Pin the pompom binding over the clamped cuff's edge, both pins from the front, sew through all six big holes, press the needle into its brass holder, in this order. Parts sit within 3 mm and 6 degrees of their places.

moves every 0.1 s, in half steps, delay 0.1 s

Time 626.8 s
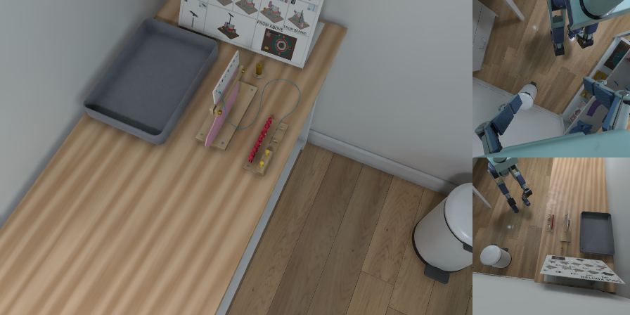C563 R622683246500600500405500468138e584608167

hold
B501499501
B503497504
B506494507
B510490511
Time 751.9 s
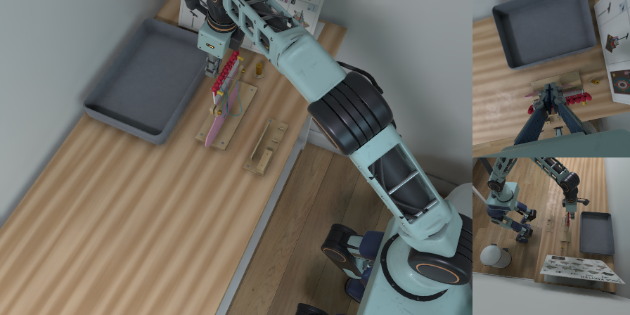C563 R479710414482598509542500591001e537631334

Re537484531
Re533488527
R497502497e536488529
Re529492525
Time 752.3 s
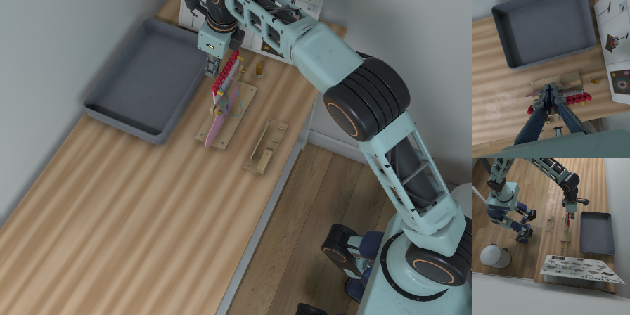C563 R479710414482598509542499591001e545629339

R499498501
R493496504497500500500
R484498507
R476502512
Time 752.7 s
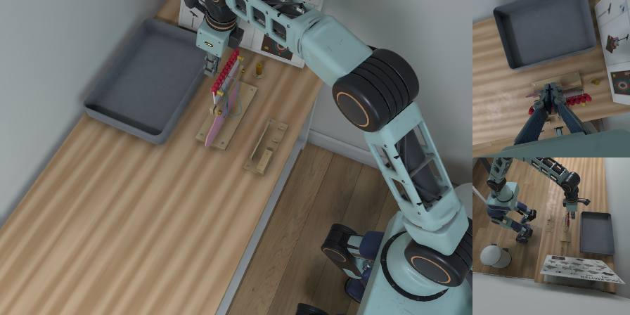C563 R477710415482598507542501591001e545630342

R471500513
R468500513501500501500
R464500514
R457498518503498506500
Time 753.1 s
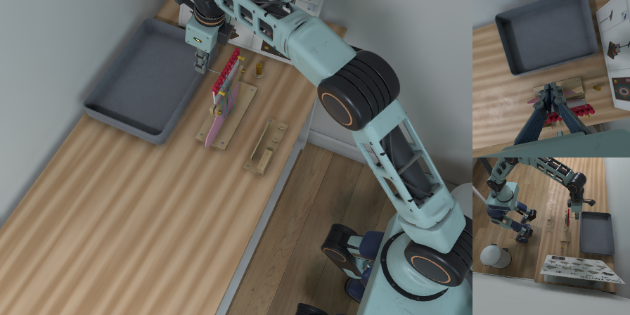C563 R469710418482598508542500591001e540636346

R438494528505500511500
R420492531508500517500
R407492521509500519500
R402490510512500522500
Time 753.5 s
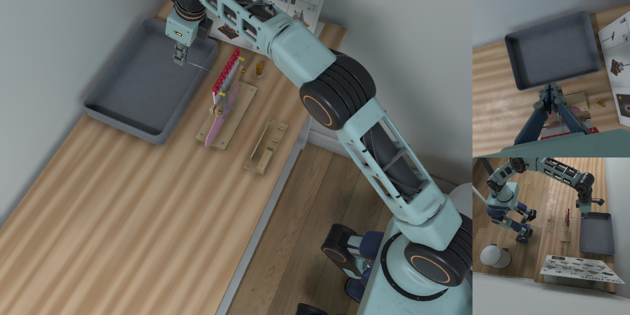C563 R454709423472595512541501591001e534646351

R401488497512500524500
R396488488512500524500
R396490485511500523500
R397490484511500523500
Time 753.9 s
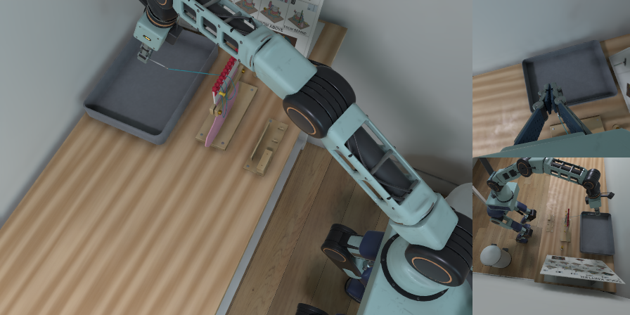C563 R432706421457588519541500591001e528652350

R399490483511500526500
R399490480511500526500
R397488481512500524500
R404490486512500522500
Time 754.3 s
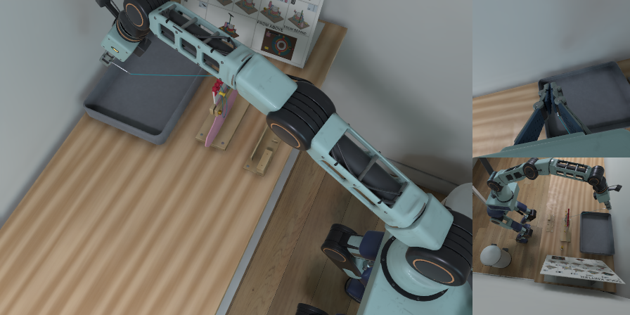C563 R410704417443578526541500591001e521661348

R427492489508500517500
R459496492504500510500
R500498503499500501500
R543502514496500493500
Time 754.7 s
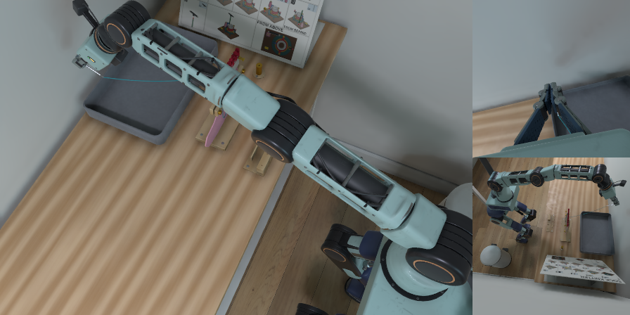C563 R401704416438573529542500591001e517672350

R581506522492500483500
R605506522491500478500
R612512526488500476500
R612512523488500476500
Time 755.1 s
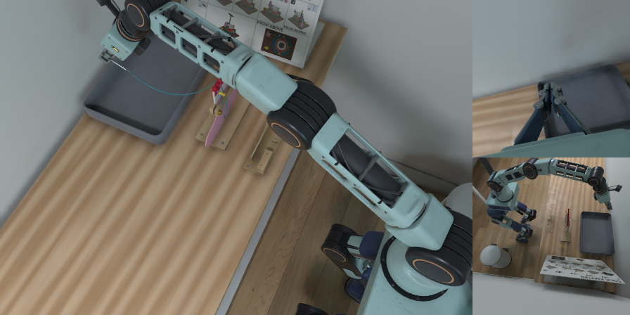C563 R421705421448582524542500591001e526654349

R614512525488500473500
R612510523488500473500
R611510522489500474500
R611512513489500474500
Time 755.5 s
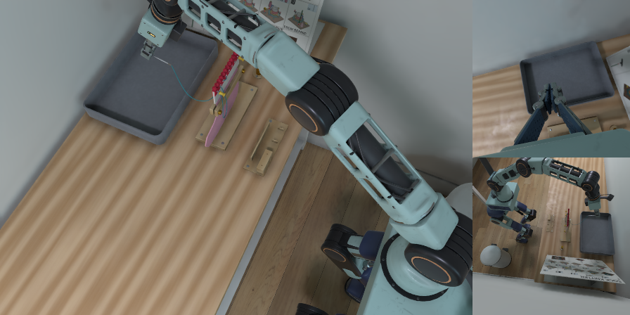C563 R445707426464592516542500591001e533648352

R610512498489500474500
R601512488489500477500
R577508480491500481500
R554506482493500484500
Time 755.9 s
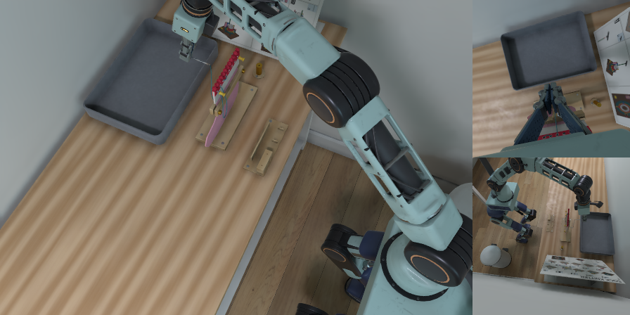C563 R466709424478597510541500591001e538640350

R526504489
hold
hold
hold
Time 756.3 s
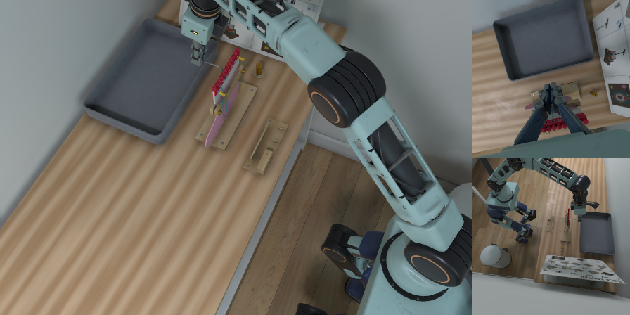C563 R470710423482598508541500591001e539640349

hold
hold
hold
hold
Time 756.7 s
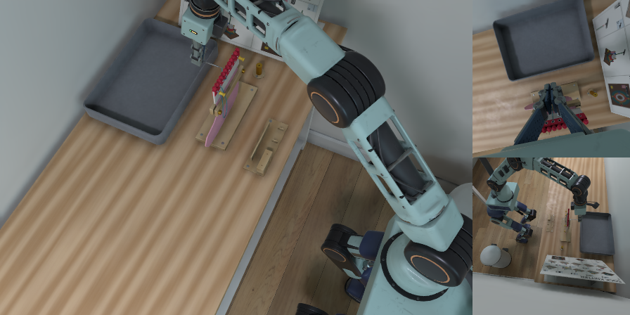C563 R470710423482598508541500591001e539640349

hold
hold
hold
hold
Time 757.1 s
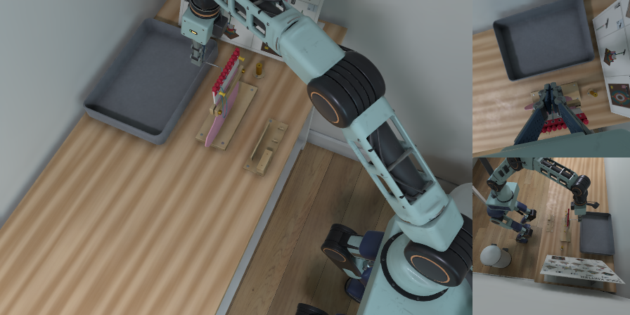C563 R470710423482598508541500591001e539640349

hold
hold
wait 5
R506500497499500499500
R511500495
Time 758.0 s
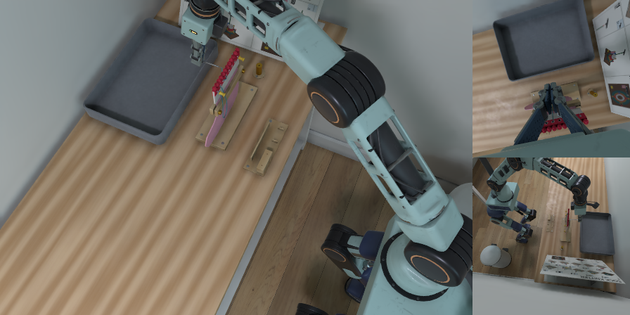C563 R470710422482598508541500591001e539640349

R511498495
R510498496
R507500496
R506500497
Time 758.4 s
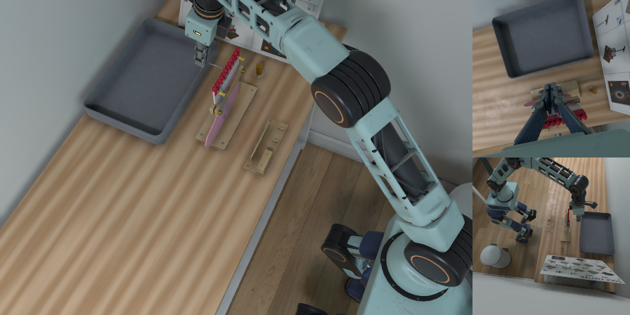C563 R472710421482598508541500591001e540637348

R507500496
R510502496
hold
R510502496
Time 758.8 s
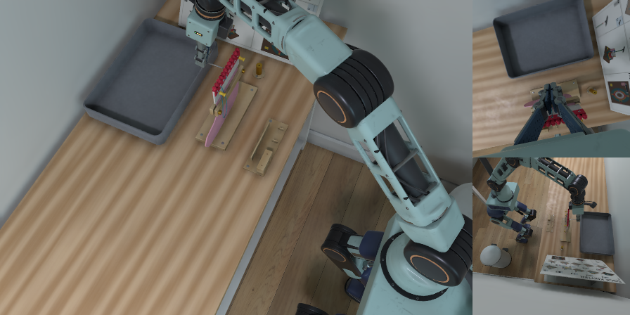C563 R472710421482598508541500591001e541636347

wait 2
R499502501
R491502505
R489500505
hold
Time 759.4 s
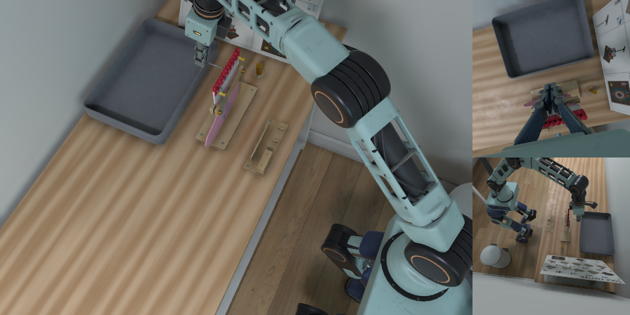C563 R471710422483598508541500591001e539639349

hold
hold
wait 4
R503498500
R507496499
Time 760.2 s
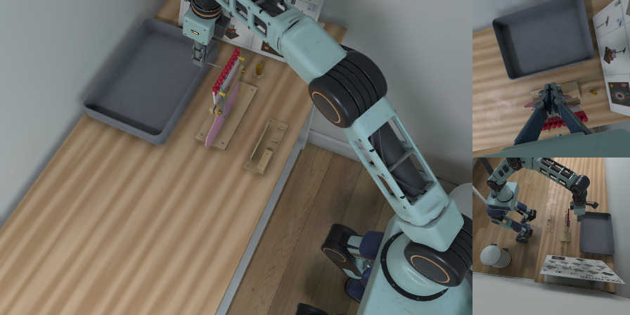C563 R471710422483598508541500591001e539639349

R510498496500500503500
R510500496
R509498497
R510500496
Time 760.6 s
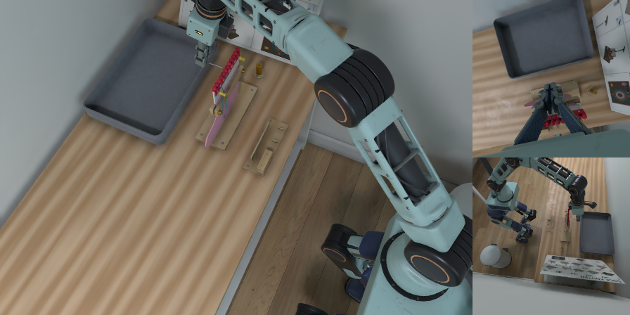C563 R472709422480598508541501591001e541636347

hold
R510500496
R510500496499502496500
hold
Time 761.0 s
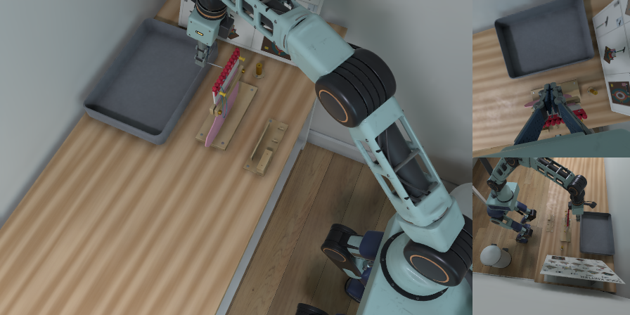C563 R472709421480598508541500591001e541636347

hold
hold
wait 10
R500500503
R490500507
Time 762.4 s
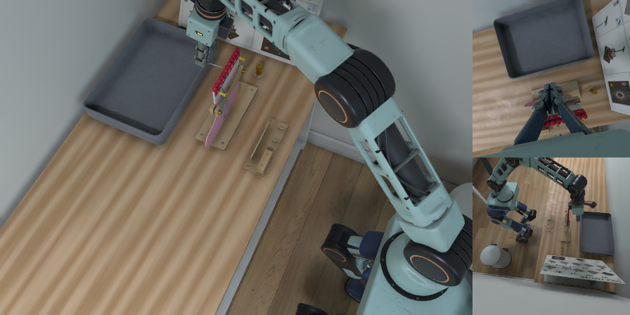C563 R472709421481598508542500591001e541637347

R487500507
hold
hold
hold
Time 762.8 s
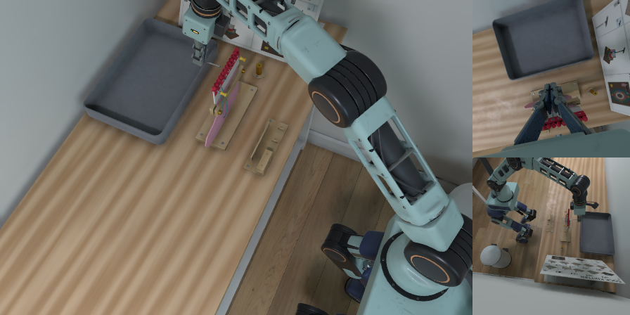C563 R471709422482598508542500591001e539639349

hold
hold
hold
hold
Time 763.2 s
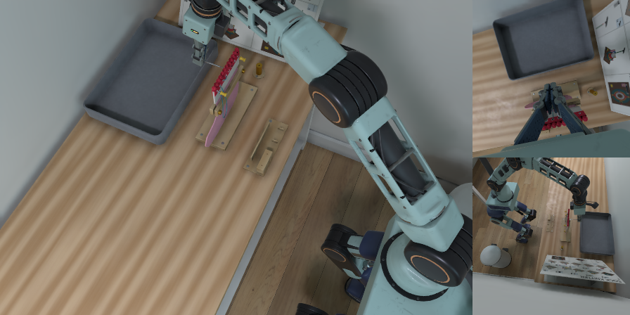C563 R470709422482598508542500591001e539639349

hold
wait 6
R504502499
R509504497500498500500
R510502496
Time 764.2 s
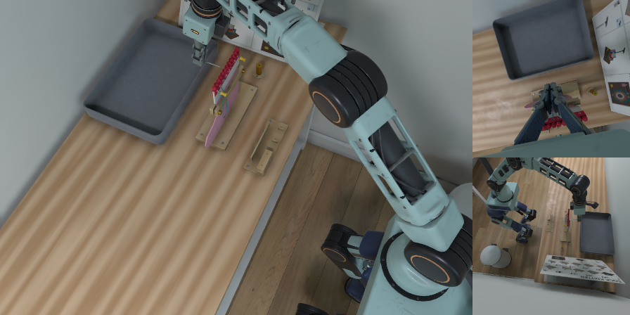C563 R471710422482598508542500591001e540638348

R510500496
R509498495
R509500495
hold
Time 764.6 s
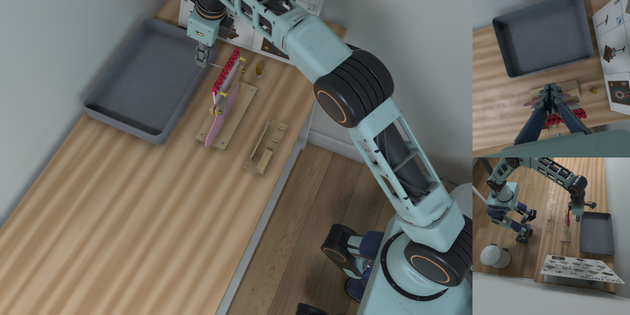C563 R473710421481598508541500591001e541636347

hold
hold
hold
R497500503
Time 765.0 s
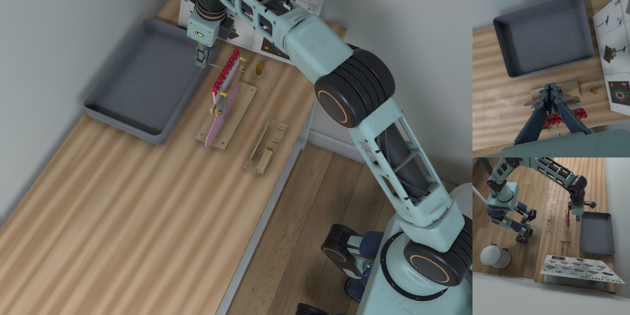C563 R472710421481598508541500591001e541636347

R488500508
R487500507
hold
hold
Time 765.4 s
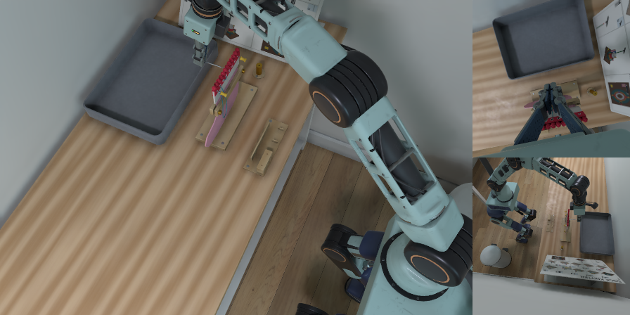C563 R471710422482598508541500591001e539639349

hold
R499500501
hold
hold
R504498499
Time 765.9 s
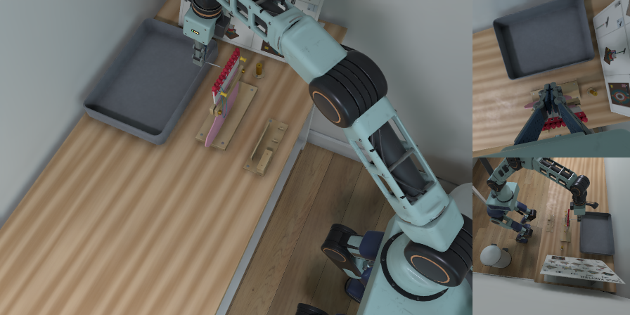C563 R471710422482598508541500591001e539639349

R506494497
R507494496
R507498496
R506500497
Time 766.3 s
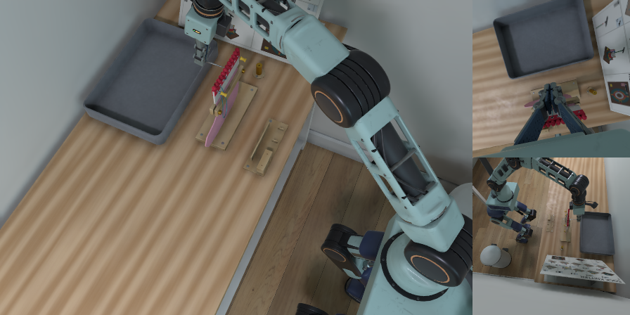C563 R472709422482598508541500591001e540637348

R507500499
R509500497e511490498
R511500495e511488498
R511500495499502499500e506492497
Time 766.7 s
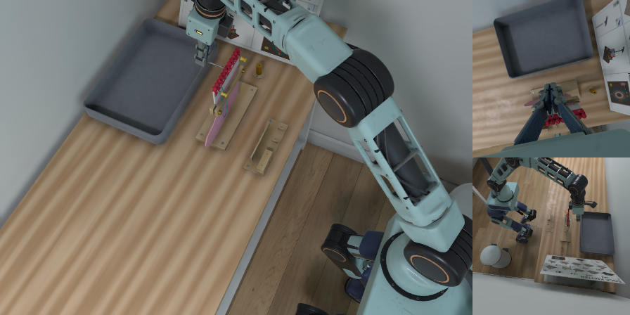C563 R472709421481598508541500591001e542635347

Re501500499
hold
hold
R500502503
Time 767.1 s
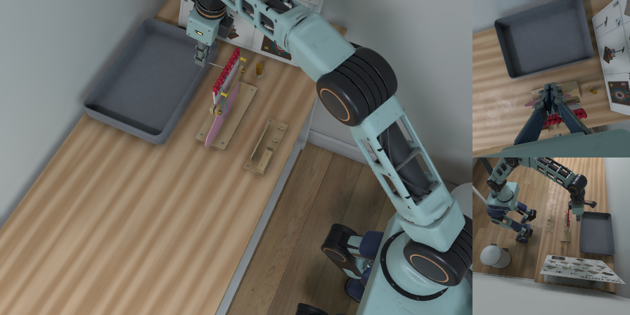C563 R472709421481598509541500591001e542635347

R493502507
R490500507
hold
hold
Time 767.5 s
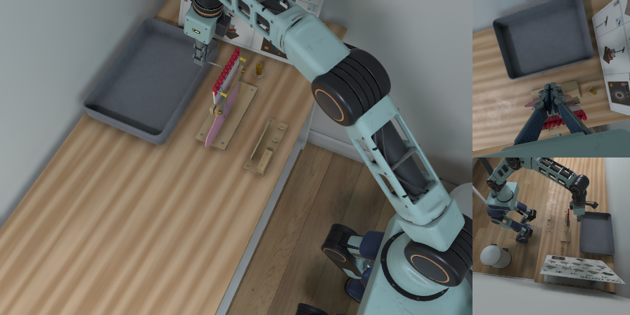C563 R471709422482598508542500591001e540638349

hold
R500506500
R501510499503498500500
R506508497
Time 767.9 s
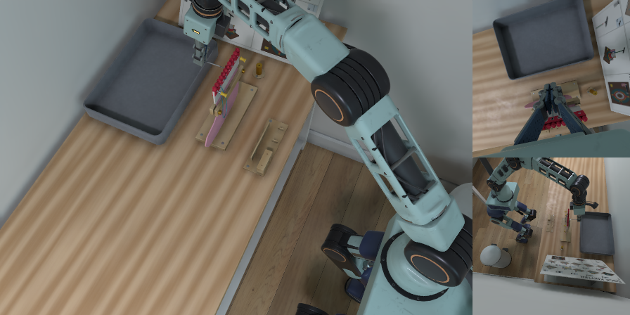C563 R471710422482598508541500591001e540638349

R507500496500500500500
R507500496
R506502497
R507500496
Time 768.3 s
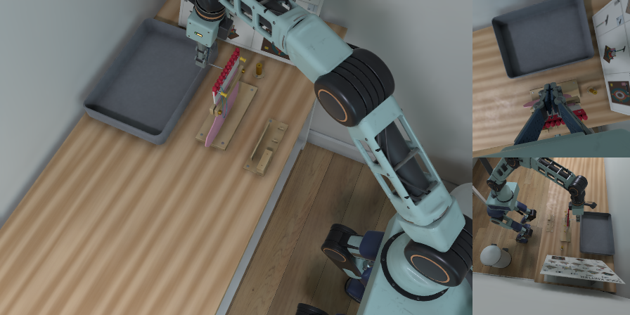C563 R472711421482598508541500591001e541636348

R507498496
hold
hold
R500502500
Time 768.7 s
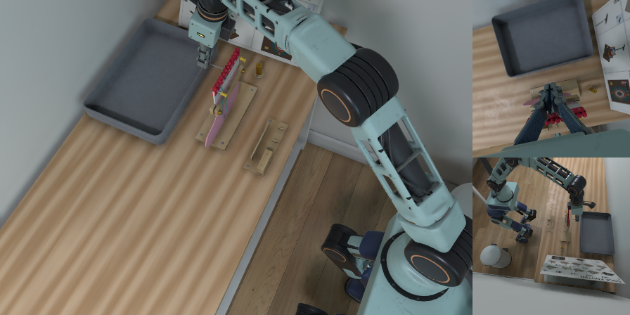C563 R473710421482598508541500591001e542635347

hold
hold
hold
hold
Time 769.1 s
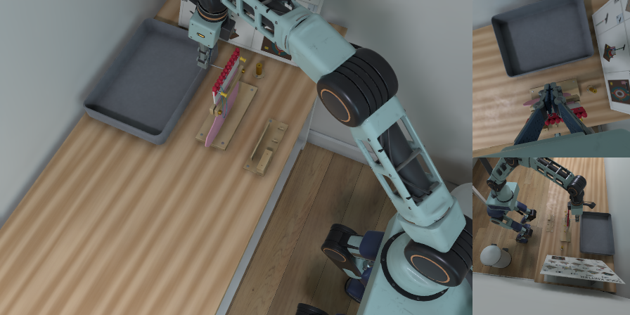C563 R473710421482598508541500591001e542635347

hold
hold
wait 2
R504500499
R509500497
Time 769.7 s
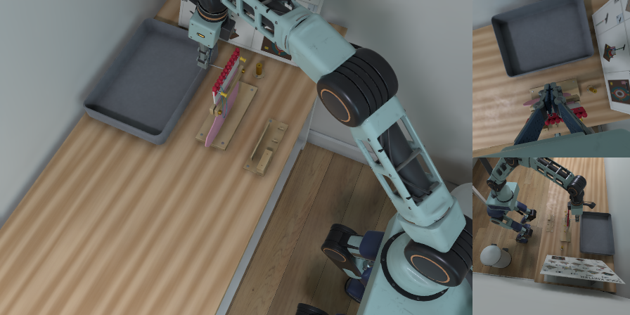C563 R473710421482598508541500591001e542635347

R509500497
R507500496
R507500496
R507500496
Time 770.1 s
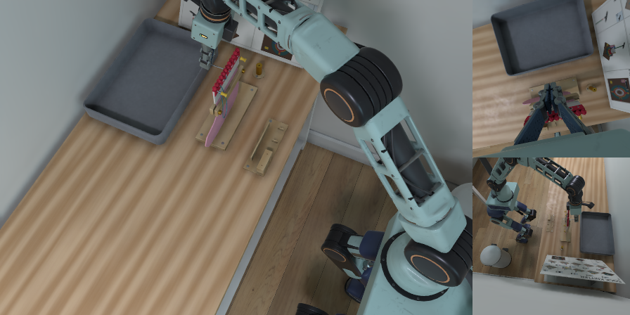C563 R475711420482598508541500591001e543633346

R509500497
R510500496
R510500496
R507500496
